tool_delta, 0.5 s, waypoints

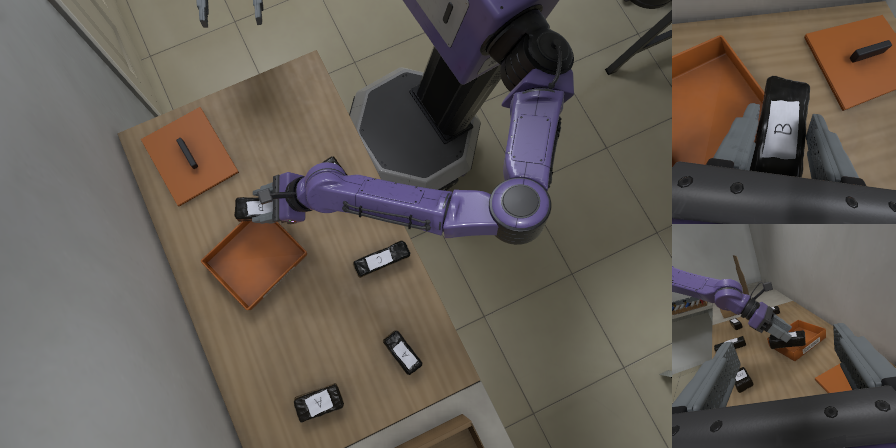R -199 826 561, 7 9 -99, -100 -2 -7, 94. L -160 1005 227, -70 71 -1, -1 0 100, 48. Base. Camera 1118, 0 98 18, 100 0 0

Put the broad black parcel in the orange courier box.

R500500500 L509368508553500446493 B500500500
